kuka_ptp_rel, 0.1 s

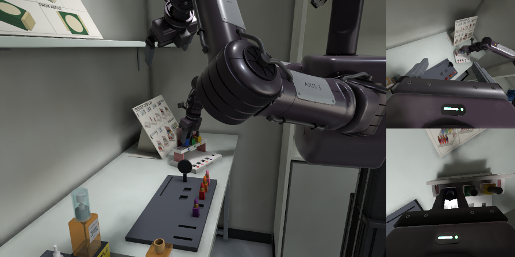R joints 104 57 -119 87 -62 -8 -35, 583 -395 130, 30 -15 -94, -43 -90 1, 27. L joints 104 45 -50 102 -83 14 -55, 510 67 544, 43 -65 -62, -63 -71 31, 110. Torso joints 766. Base. Camera 265 804 559, 22 -93 -29, -97 -23 0

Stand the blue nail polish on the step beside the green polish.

R: PTP_REL {A1 -0.24, A2 0.34, A3 0.03, A4 -0.13, A5 0.63, A6 0.49, A7 -0.82}
R: GRIP(21.2)
